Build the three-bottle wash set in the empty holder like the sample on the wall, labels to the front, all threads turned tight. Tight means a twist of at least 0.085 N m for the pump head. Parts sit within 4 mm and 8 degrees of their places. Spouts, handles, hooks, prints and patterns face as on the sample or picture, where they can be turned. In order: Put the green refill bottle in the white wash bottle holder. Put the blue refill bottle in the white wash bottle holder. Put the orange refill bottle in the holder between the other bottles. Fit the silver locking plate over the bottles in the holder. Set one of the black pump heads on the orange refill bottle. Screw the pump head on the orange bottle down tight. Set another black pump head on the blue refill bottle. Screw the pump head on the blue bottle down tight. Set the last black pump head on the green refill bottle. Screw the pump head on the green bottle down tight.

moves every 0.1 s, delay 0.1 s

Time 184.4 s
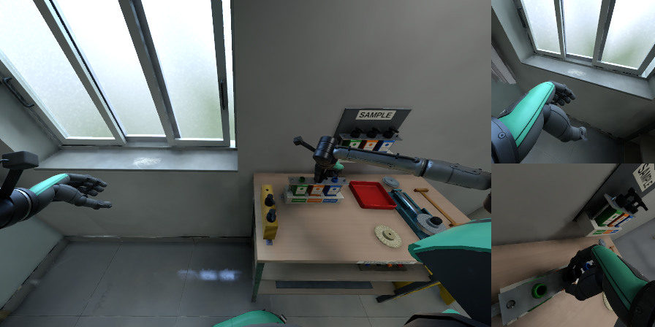C541 R575618366500600500576500565024t515527624i523567625m506565625r490540564l479539558e611548288 L408588316542582538567500425064t515493624i521414625m504414626r488413621l472411609e375539199

R500499500500533500500r500500497e481507522
R499500501500542500500r500500497l500500498
R499500501500543500500t502514496m500493498r500500497l500500498
R500500500499543500500t503513497i499494498l500500498
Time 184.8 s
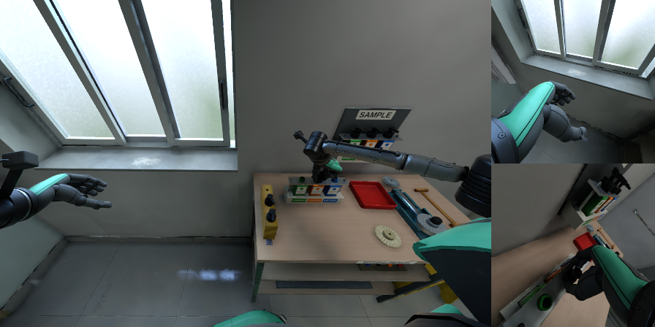C541 R575618366499600500595501530024t513527624i524566625m506566625r490540561l479540555e605551295 L408588316542582538567500426064t515493624i521414625m504414626r488413621l472411609e375539200

R500500499499540500500t505515496i499493498m500492497r500501497l500501498
R500500499500526500500t506517495i499492497m499491496l500501498
R499500499500510500500t510520495i498492498m499489496
Ri498492498r500501499l500501499
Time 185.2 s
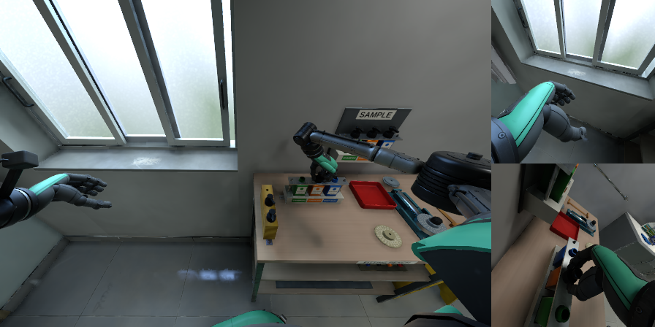C541 R575618366499600500598501478023t509527623i524565625m507566625r490541557l478541552e596555302 L408588316542582538567500426064t515493624i521414625m504414626r488413621l472411609e375539199

Rt512519495
Rt509514496i498493498m499492497
Rt503505499i499498499m500497499
R500499500t500499500i500501500m500501500r500499500l500499500
Rt500499500
Rt500498500i500502500m500502500
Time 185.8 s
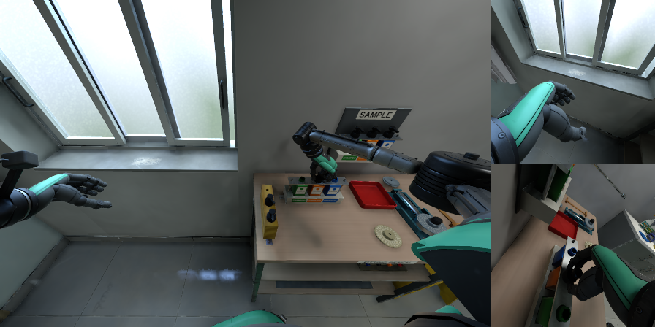C541 R575618366499600500597501477025t508527624i525566625m506568625r490541556l478541551e595555302 L408588316542582538567500425064t515493624i521414625m504414626r488413621l472411609e375539199

Rt501498500i500502500m500502500
Rt502494500i500506500m500505500r500500502l501500501
Rt504492500i499508500m500507500l501499503
Rt504493501r500500505
Rt504496501l500499505
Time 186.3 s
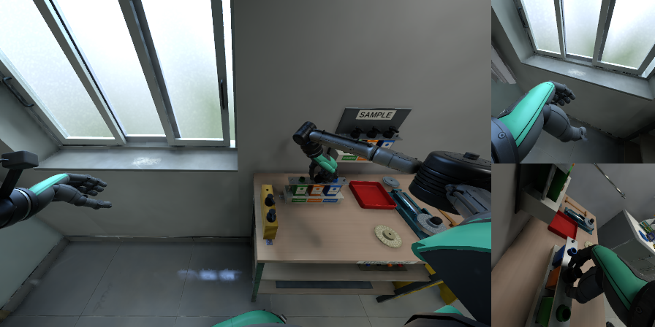C541 R575618366499600500597501477039t511520624i524574625m506574625r491540558l479540553e595555302 L408588316542582538567500425064t515493624i521414625m504414626r488413621l472411609e375539199

Rl500499504
Rm500501500r500500502l500499504
Rr500500502
hold
R500498500r500500502l501500501
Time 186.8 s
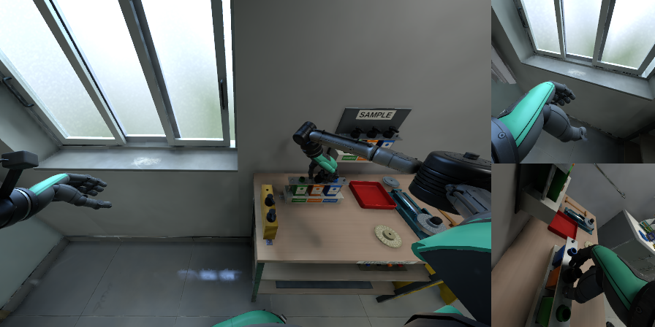C541 R575618366499600500597501476044t514517625i524576625m506576625r491540563l478539558e595555302 L408588316542582538567500425064t515493624i521414625m504414626r488413621l472411609e375539199

R500492500r500500502
R500485499
R500477499r499500501
R499474498e505488499
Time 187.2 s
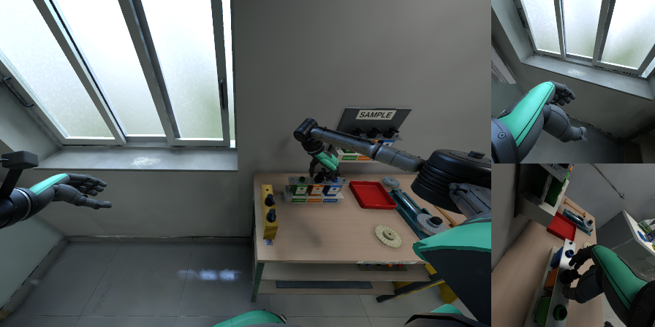C541 R575614366499600500597501477044t514517625i524576625m506577625r491540565l479539559e596554302 L408588316542582538567500425064t515493624i521414625m504414626r488413621l472411609e375539199

R498479492r500500501e507487498
R497488488e508488496
R498496491
hold
